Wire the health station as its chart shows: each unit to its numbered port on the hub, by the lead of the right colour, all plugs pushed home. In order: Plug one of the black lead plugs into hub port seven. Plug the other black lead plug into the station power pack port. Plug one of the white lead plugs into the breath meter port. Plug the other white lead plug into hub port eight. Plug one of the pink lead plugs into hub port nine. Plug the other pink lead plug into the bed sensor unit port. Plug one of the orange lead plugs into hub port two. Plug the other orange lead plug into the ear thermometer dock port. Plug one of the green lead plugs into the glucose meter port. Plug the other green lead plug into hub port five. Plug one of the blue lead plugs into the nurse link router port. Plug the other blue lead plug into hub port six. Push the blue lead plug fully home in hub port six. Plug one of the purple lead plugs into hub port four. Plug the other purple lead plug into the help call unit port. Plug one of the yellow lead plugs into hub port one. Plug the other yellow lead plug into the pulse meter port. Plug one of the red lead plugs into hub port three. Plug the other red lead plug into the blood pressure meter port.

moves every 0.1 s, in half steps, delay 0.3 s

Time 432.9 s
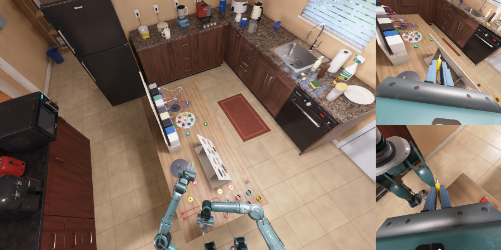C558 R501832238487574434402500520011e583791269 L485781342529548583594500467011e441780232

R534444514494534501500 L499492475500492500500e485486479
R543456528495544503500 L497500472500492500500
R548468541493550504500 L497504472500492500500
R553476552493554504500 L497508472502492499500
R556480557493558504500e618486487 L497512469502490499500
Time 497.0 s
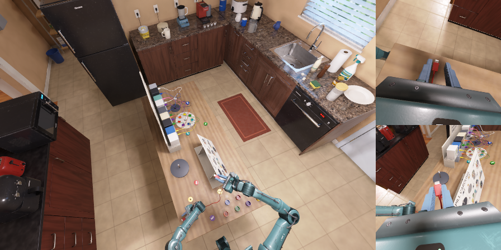C558 R525774318429553547556500583017e624780264 L464864261439574471457500590031e455793222

hold
hold
hold
L504510502
L508524505500502500500
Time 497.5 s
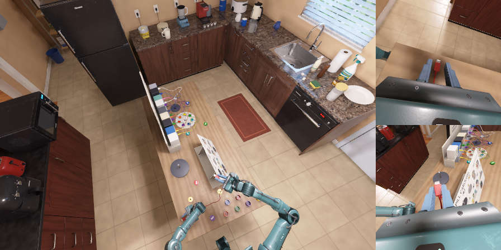C558 R525774318429553547556500583017e624780264 L464864261439574471457500590031e455793222

L513540506502504499500
L514548508502504499500
L509542506500504500500
L505532504
L501522502
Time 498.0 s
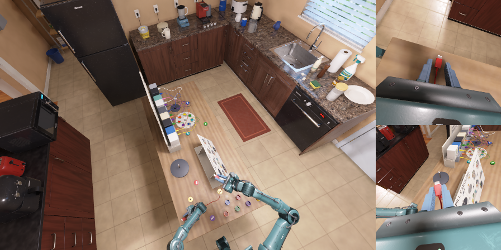C558 R525774318429553547556500583017e624780264 L466872262439575472458500591031e459799223

L502514499
hold
hold
hold
hold
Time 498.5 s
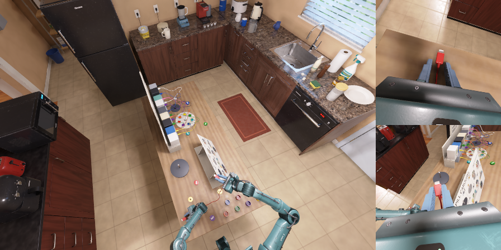C558 R525774318429553547556500583017e624780264 L467876263438574473459500591031e461803223

L504506502
L508504505501500497469
L509502504
hold
hold
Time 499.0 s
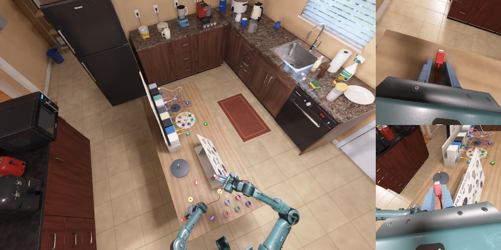C558 R525774318429553547556500583017e624780264 L467876263439574472459500591026e462803223

hold
hold
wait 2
L498502501500500500527
hold
hold
